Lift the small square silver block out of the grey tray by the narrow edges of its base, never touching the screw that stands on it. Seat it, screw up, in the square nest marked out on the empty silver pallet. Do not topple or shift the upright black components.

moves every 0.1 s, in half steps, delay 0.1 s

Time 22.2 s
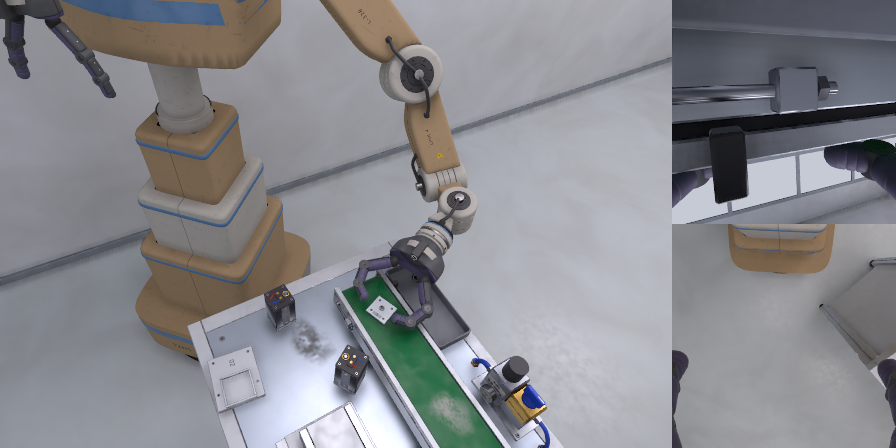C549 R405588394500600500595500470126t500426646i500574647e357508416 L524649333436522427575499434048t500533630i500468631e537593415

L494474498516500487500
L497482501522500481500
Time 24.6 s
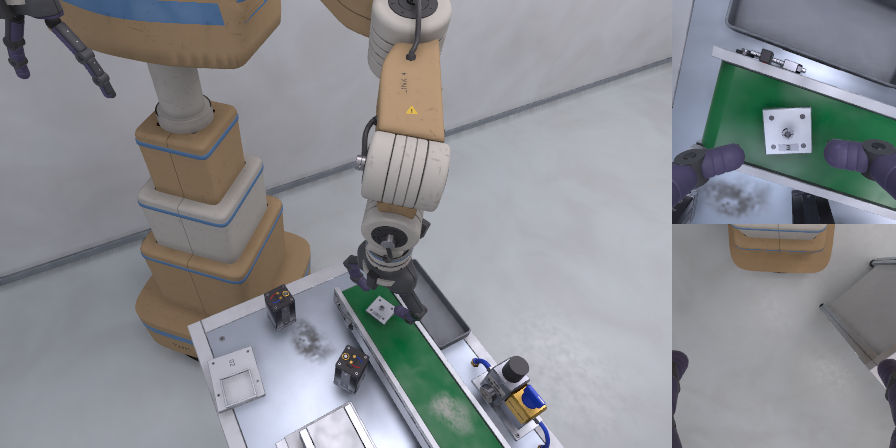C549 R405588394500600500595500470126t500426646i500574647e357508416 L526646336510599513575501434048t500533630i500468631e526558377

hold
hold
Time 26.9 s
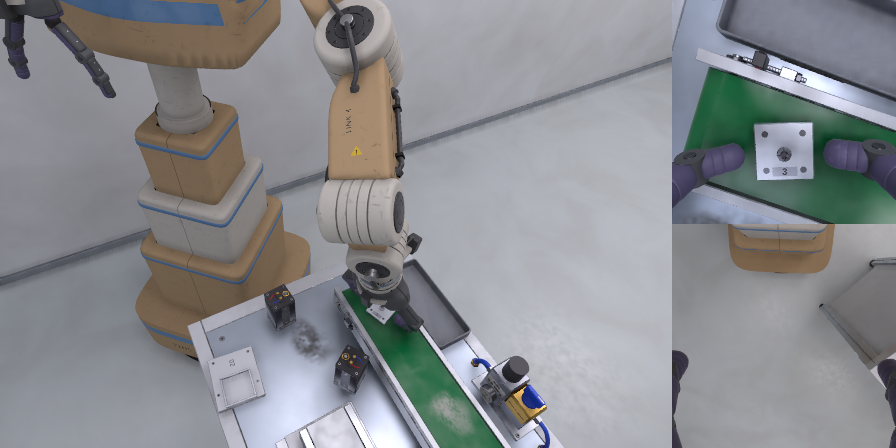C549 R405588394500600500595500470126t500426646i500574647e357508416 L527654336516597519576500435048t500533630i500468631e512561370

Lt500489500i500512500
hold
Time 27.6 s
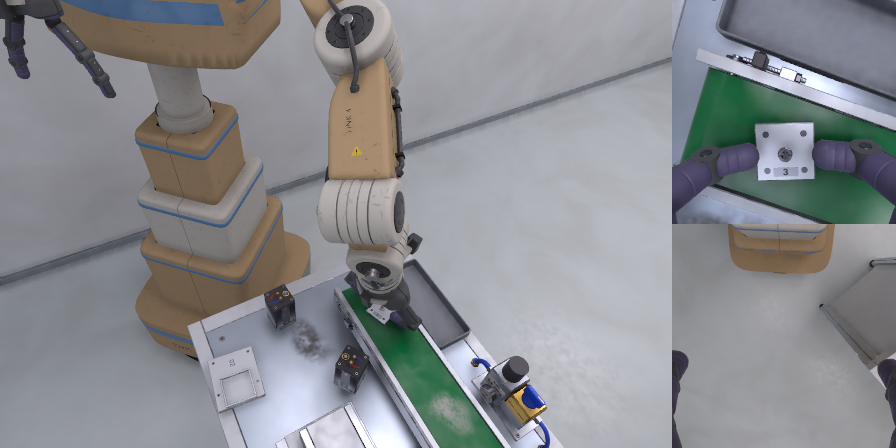C549 R405588394500600500595500470126t500426646i500574647e357508416 L527654336516597519576500435032t500526630i500477630e512561370

L491468513t500495499i500507498e523468505
L483450518t500494498e530452505
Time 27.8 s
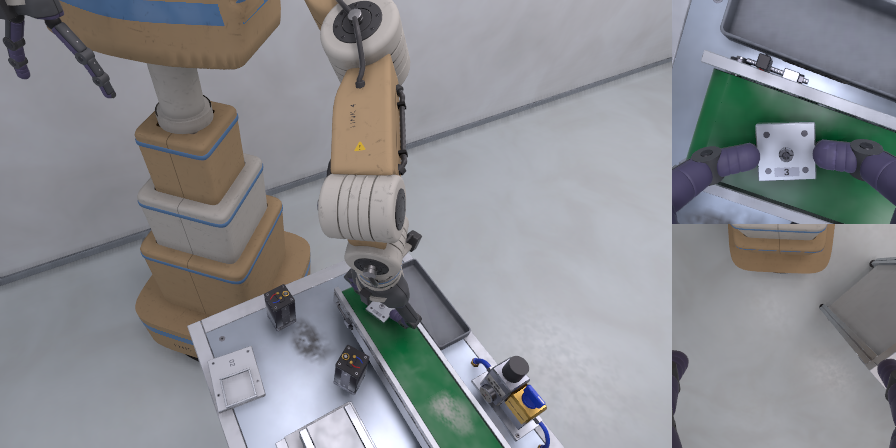C549 R405588394500600500595500470126t500426646i500574647e357508416 L527652337516597519576500435032t500526630i500477630e513560371

L475440519500504500500t500495498e526446505
L465444510500516500500t500495498i500508497e507450500
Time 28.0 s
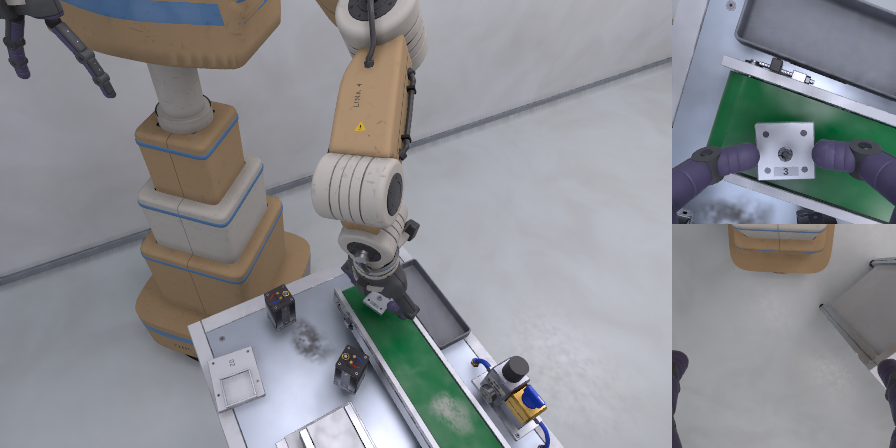C549 R405588394500600500595500470126t500426646i500574647e357508416 L525647338516597518576500435031t500525630i500477631e517554372

L457456500500530500500t500494498i500510496e489460491
L452468492502536501500t500495498i500508497e474474488
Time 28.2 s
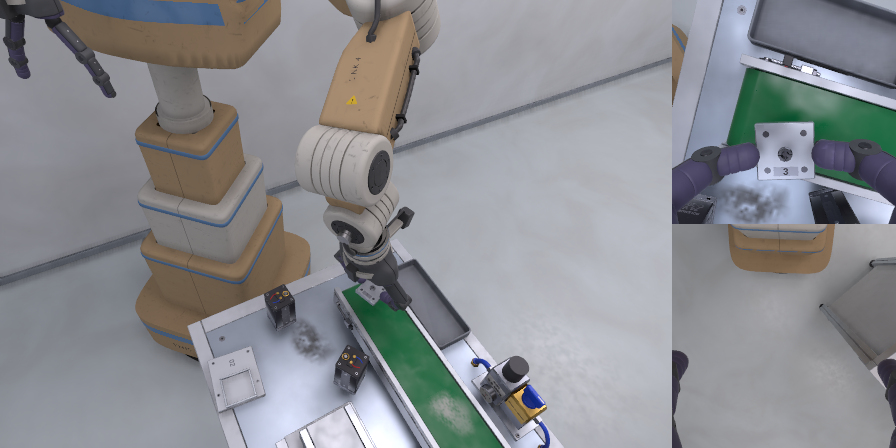C549 R405588394500600500595500470126t500426646i500574647e357508416 L521641339517597517570500429031t500525630i500477631e520548372

L454480486502536501500i500507497e468488483
L456488483500538500500e466494482
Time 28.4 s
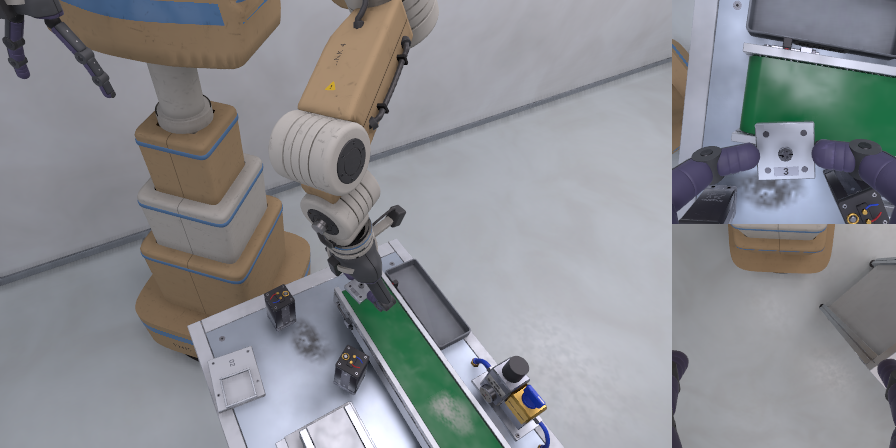C549 R405588394500600500595500470126t500426646i500574647e357508416 L516639337519597515560500420031t500525630i500477631e518545372

L459494485500538500500e467494485
L462496485500538500500e467498488
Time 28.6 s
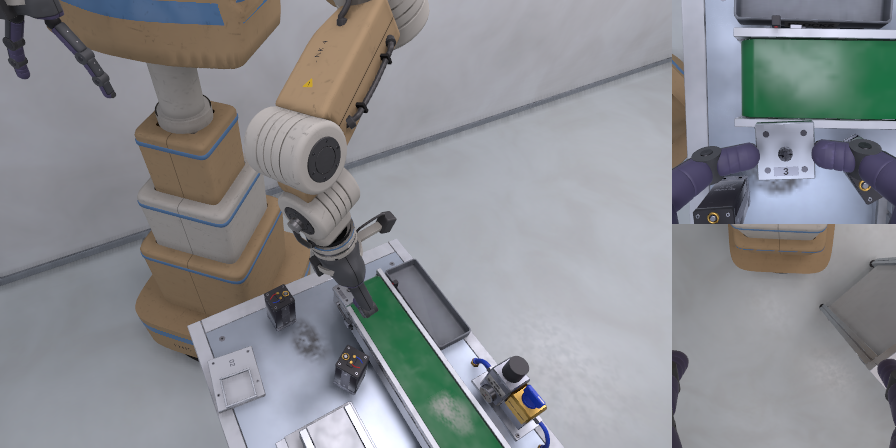C549 R405587394500600500595500470126t500426646i500574647e357508416 L512638335521597512548500412031t500525630i500477631e515544370

L464496486500538500500e472500488
L463494483500538500500
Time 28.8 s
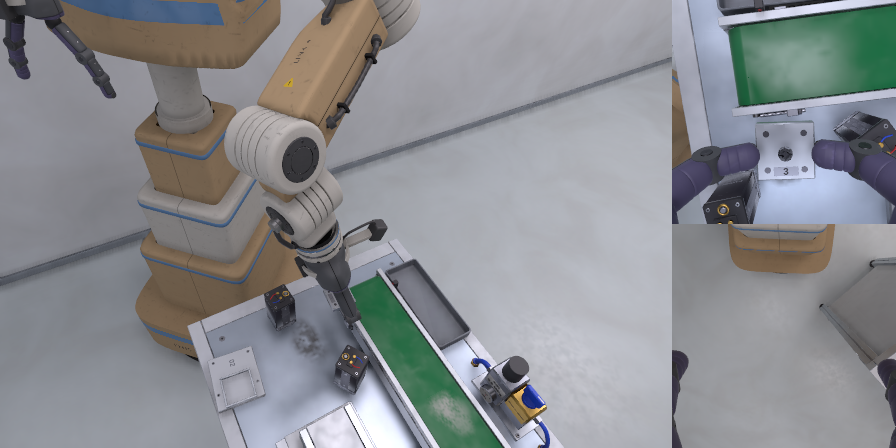C549 R405588394500600500596500470126t500426646i500574647e357508416 L508638333523597509535500406031t500525630i500477631e512543369

L467496485500536500500
L467498485498538499500
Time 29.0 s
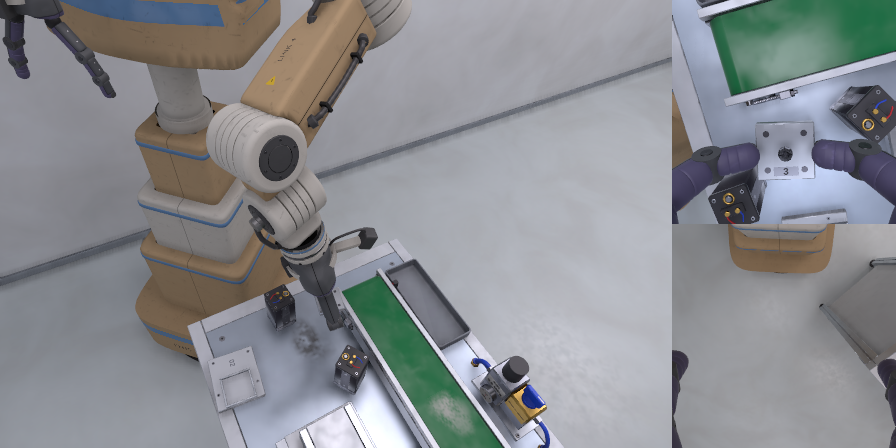C549 R405588394500600500595500470126t500426646i500574647e357508416 L504638331524597506522501403031t500525630i500477631e509543368

L467496485497538501500
L468494486500536500500
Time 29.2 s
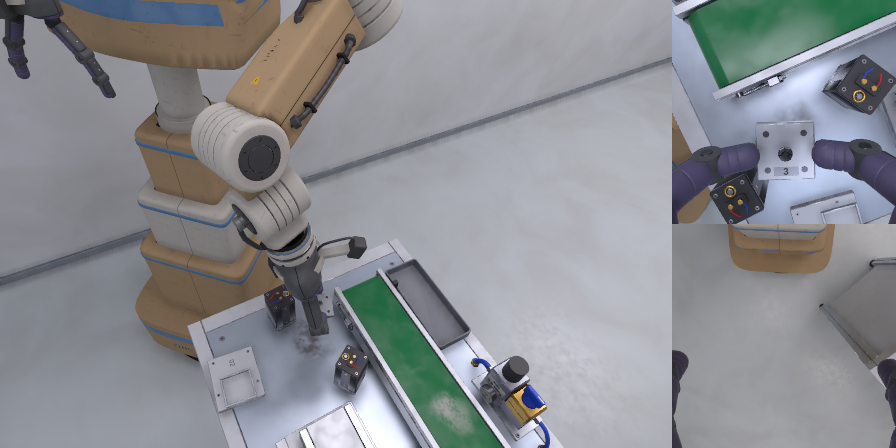C549 R405588394500600500595500470126t500426646i500574647e357508416 L501638329525597502508500400031t500525630i500477631e507543367

L467496488500536500500
L467496485499538502500
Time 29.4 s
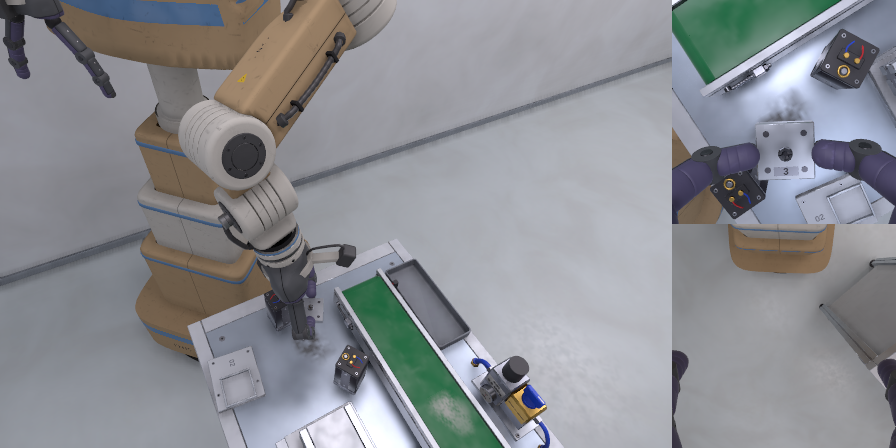C549 R405588394500600500595500470126t500426646i500574647e357508416 L498638327525597499495501400031t500525630i500477631e505542367

L467496485497538501500
L468496486498538499500i500508497
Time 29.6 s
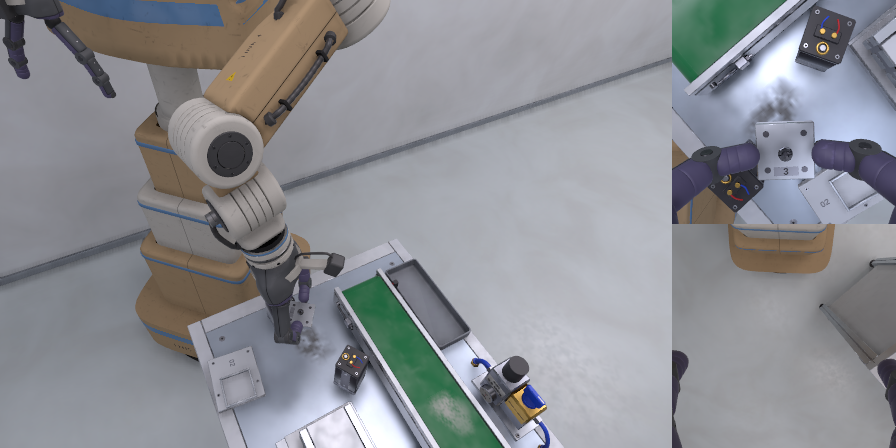C549 R405588394500600500595500470126t500426646i500574647e357508416 L494638325524597495481500402031t500525630i500477631e503542366

L468496486500538500500i500507497
L467496485500538500500
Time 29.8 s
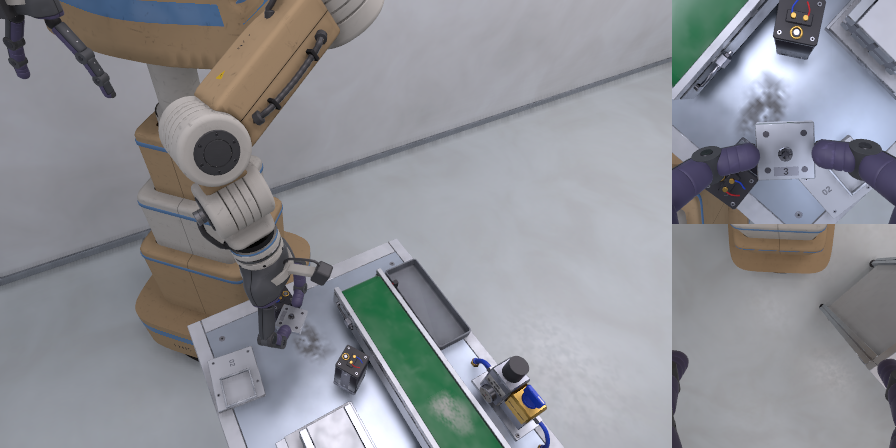C549 R405588394500600500595500470126t500426646i500574647e357508416 L491638323523597492467500406031t500525630i500477631e502541366

L468496486500536500500i500508497e483510496
L466496487498536499500i500507497e486510496
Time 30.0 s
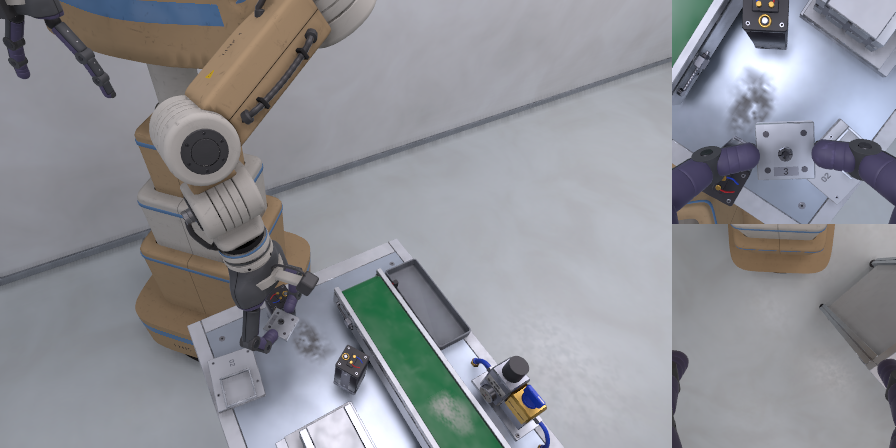C549 R405588394500600500595500470126t500426646i500574647e357508416 L488638321522597489454500411031t500525630i500477631e500541365

L467496485497538501500e487508498
L467498485499538502500
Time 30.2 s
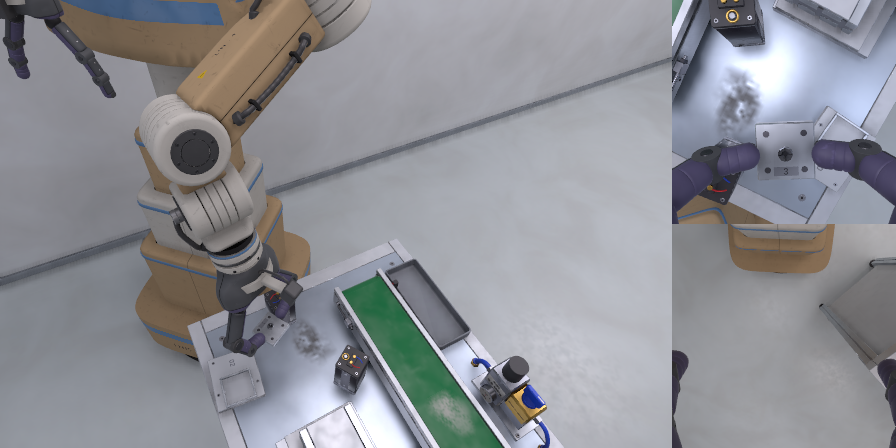C549 R405588394500600500595500470126t500426646i500574647e357508416 L484638319521597486443500418031t500525630i500477631e498542365

L465500484500538500500i500508497
L463506483500538500500i500507497
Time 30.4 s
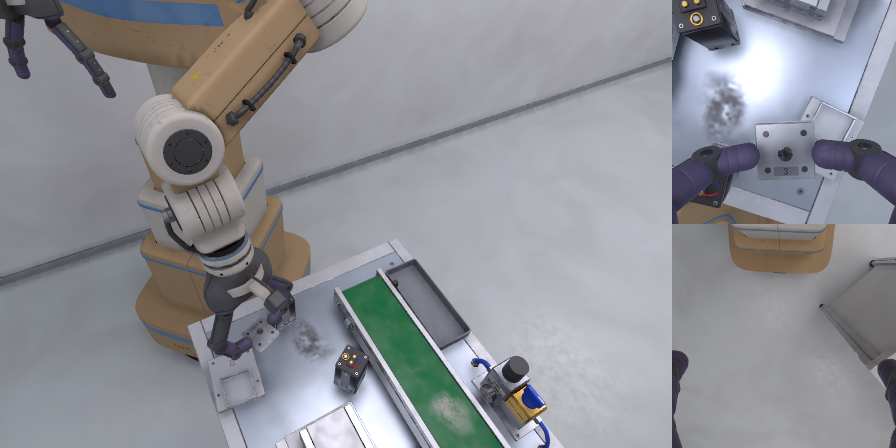C549 R405588394500600500595500470126t500426646i500574647e357508416 L481638317518597483432500427031t500525630i500477631e497542365

L464512481498538499500e476522496
L469520482497538501500
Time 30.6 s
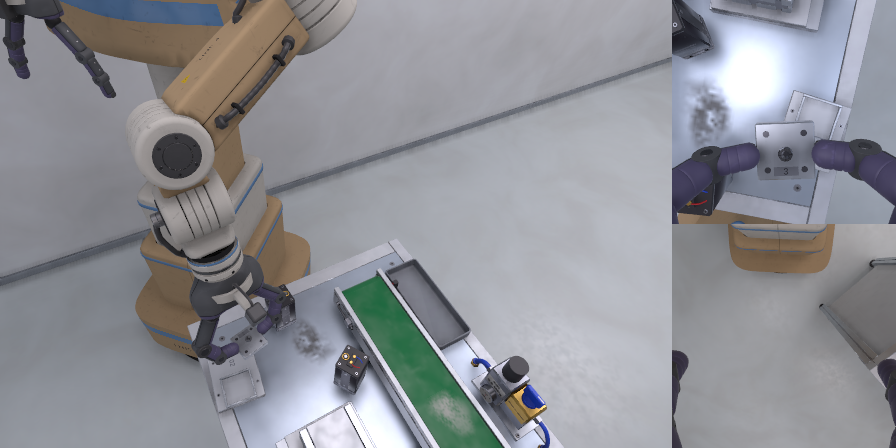C549 R405588394500600500595500470126t500426646i500574647e357508416 L477640314516597481422500437031t500525630i500477631e495543365

L473530482499536502500
L479542484500532500500t500494497i500509496
